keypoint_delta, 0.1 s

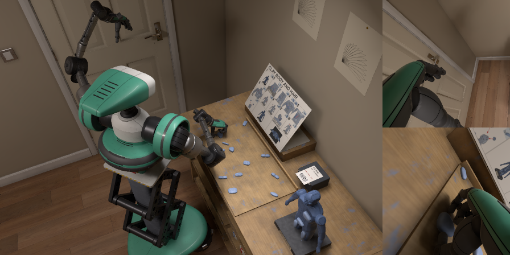R 35 1621 1390, 12 97 -23, 88 0 48, 24, tips 16 20 107, 16 74 107, 6 43 75, -10 40 66, -21 39 60. L -436 1005 1580, 0 100 0, -47 0 -88, 96, tips 15 12 123, 21 -106 124, 4 -106 125, -13 -107 122, -28 -104 102. Base. Camera 1633, -6 74 67, 100 9 0

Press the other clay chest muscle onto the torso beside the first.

R500508500504501503496501498t500500500i500500500m500500500r500500500l500500500 L500500500 B500500500
